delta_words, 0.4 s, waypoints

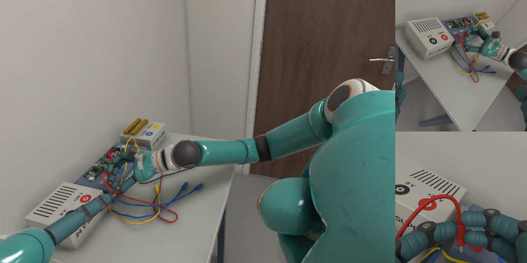R -261 456 538, -94 32 5, -7 -37 93, 4, tips 0 -12 130, 12 8 131, -12 10 131. L -201 295 224, -9 59 80, 81 -43 41, 126, tips 0 75 145, 12 -74 147, -12 -74 147. Base. Camera 574, -2 51 86, 100 3 0

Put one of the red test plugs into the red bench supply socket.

R left 46 up 16 near 42 tipnear 18 cw 8 tipleft 19 close 4t500515490i500488493m500487492 L right 0 B500500500
